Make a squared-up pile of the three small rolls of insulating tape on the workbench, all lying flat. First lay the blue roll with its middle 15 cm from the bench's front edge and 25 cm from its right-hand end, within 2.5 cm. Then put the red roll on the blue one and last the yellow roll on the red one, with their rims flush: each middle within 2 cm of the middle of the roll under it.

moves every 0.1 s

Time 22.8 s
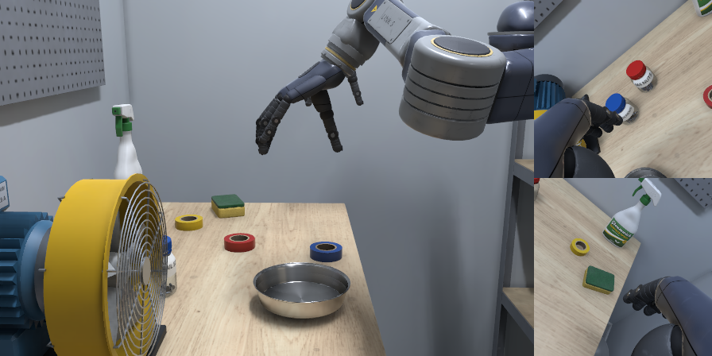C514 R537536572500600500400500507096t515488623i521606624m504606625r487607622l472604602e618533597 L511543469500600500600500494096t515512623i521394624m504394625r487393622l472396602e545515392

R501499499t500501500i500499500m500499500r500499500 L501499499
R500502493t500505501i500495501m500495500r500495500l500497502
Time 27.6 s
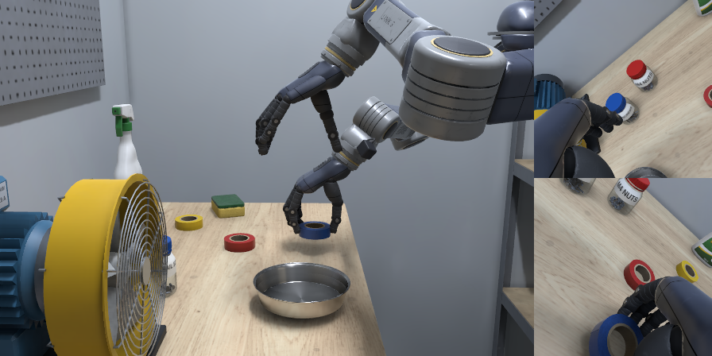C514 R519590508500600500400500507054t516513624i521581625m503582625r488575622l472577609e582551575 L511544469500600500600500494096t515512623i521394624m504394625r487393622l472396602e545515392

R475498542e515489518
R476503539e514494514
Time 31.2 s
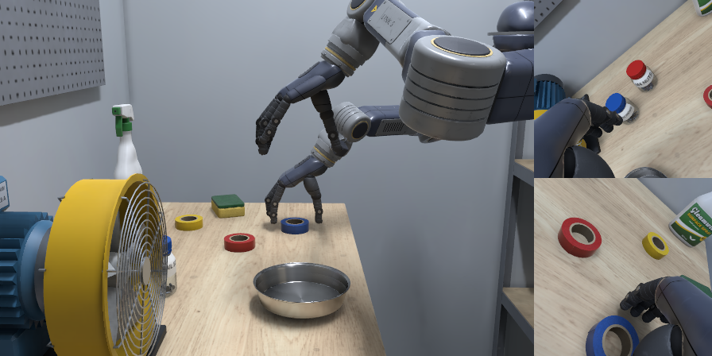C514 R513596538500600500400500507076t515502625i521593626m504593625r487593621l472597606e601550586 L511543469500600500600500494096t515512623i521394624m504394625r487393622l472396602e545515392

R500510500t500510500i500490500m500488500r500488500l500493503
R501505499500500500500t500509500i500490500m500488500r500488500l501490502
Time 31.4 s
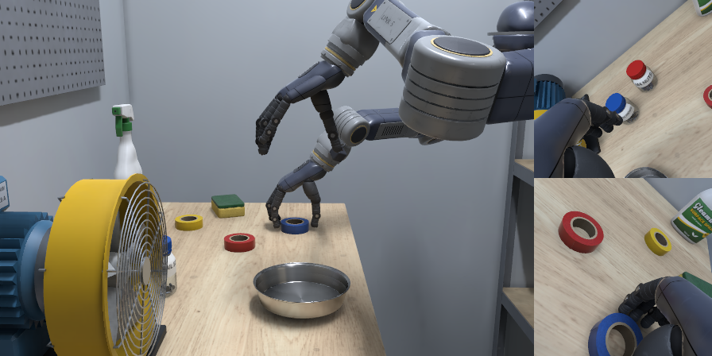C514 R513598538501600501400501507064t515507625i521587626m504586625r487586621l472593608e600551586 L511543469500600500600500494096t515512623i521394624m504394625r487393622l472396602e545515392

Rt500511500i500490500m500489500r500489500l500489502
Ri500491500m500495500r500495500
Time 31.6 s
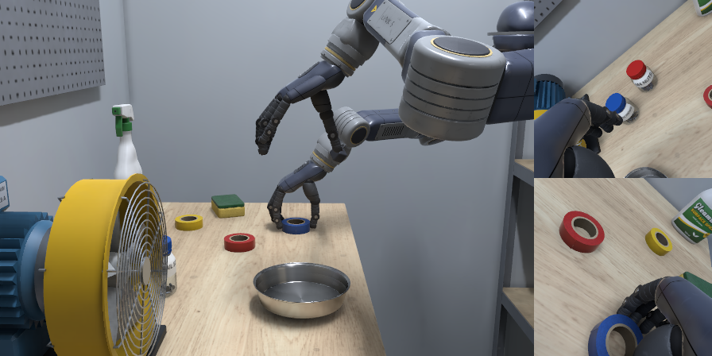C514 R513598538500600500400500507056t515510625i521581626m504581626r487578621l472585609e601551586 L511543469500600500600500494096t515512623i521394624m504394625r487393622l472396602e545515392

Rt500497500i500501500m500499500r500497500l500494500
Rt500504499i500498499m500498499l500495500
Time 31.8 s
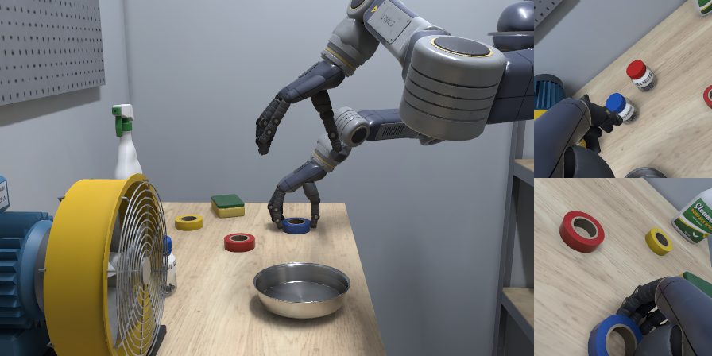C514 R513598538500600500400500507057t515509625i521582626m504581626r487578621l472581609e601551586 L511543469500600500600500494096t515512623i521394624m504394625r487393622l472396602e545515392

Rt500511499i499495499m500496499
Rt501518498i499492499m500495499l500498500
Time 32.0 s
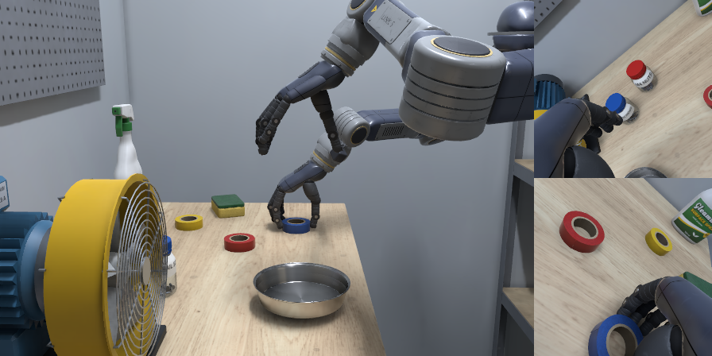C514 R513598538500600500400500507055t515511624i521581625m504581625r487577621l472579609e601551586 L511543469500600500600500494096t515512623i521394624m504394625r487393622l472396602e545515392

Rt501516498
R500498499t501518498i500489499m500492499r500496500l500496500
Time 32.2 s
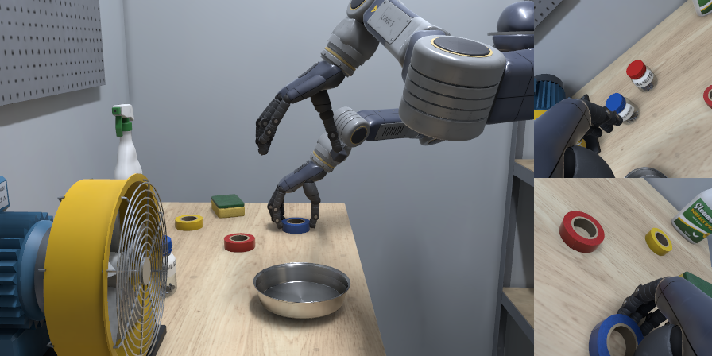C514 R513598538500600500400500507054t515512624i521581625m504582626r487577621l472579609e601551586 L511543469500600500600500494096t515512623i521394624m504394625r487393622l472396602e545515392

R498492497m500491499
R495487494
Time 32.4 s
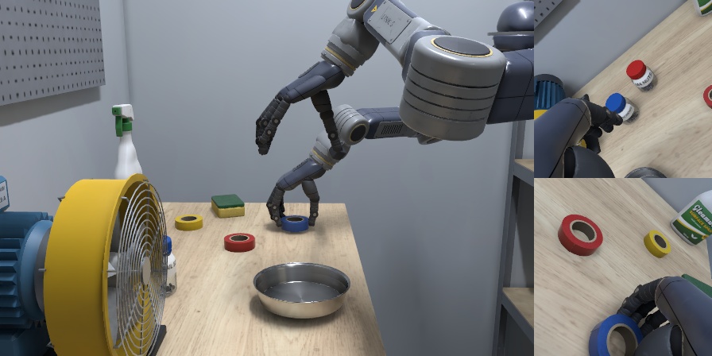C514 R512596537500600501400500507054t515512624i521580625m504581626r487574621l472576609e600551586 L511543469500600500600500494096t515512623i521394624m504394625r487393622l472396602e545515392

R488489487
R482494482e474494491
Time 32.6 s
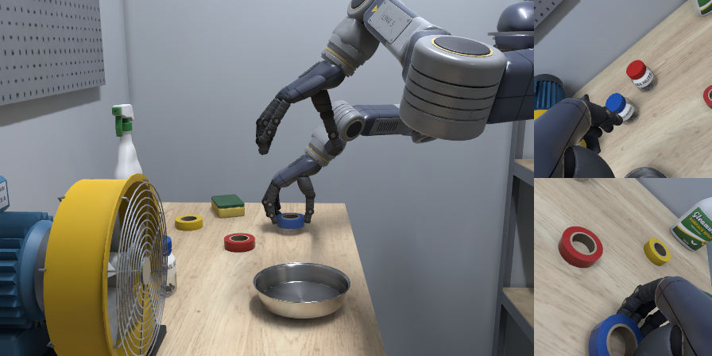C514 R508594534501600500400500507054t515512624i521580625m504581626r487574622l472575609e596550585 L511543469500600500600500494096t515512623i521394624m504394625r487393622l472396602e545515392

R485503485e479497491
R492510491
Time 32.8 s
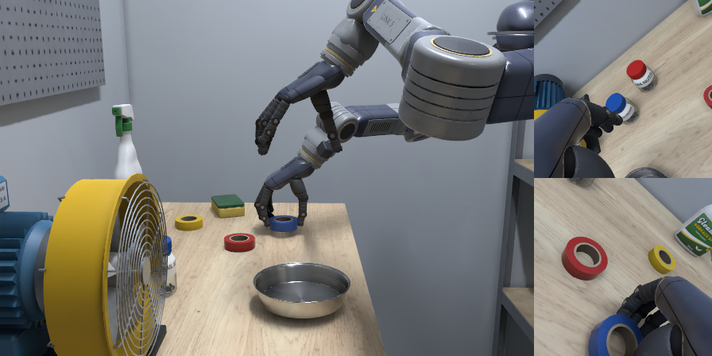C514 R505596531501600500400501507054t516511624i521580625m504581626r487574622l472575609e591549583 L510544469500600500600500494096t515512623i521394624m504394625r487393622l472396602e545515392

R498510496
R501506498
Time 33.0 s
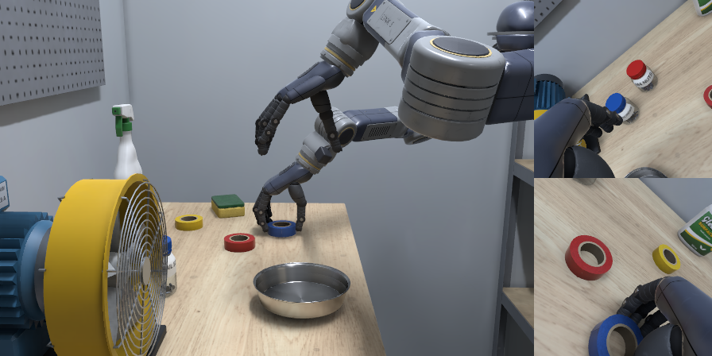C514 R505598531501600500400501507054t516511624i521580625m504581626r487574622l472575609e590550582 L511544469500600500600500494096t515512623i521394624m504394625r487393622l472396602e545515392

R501503499
hold
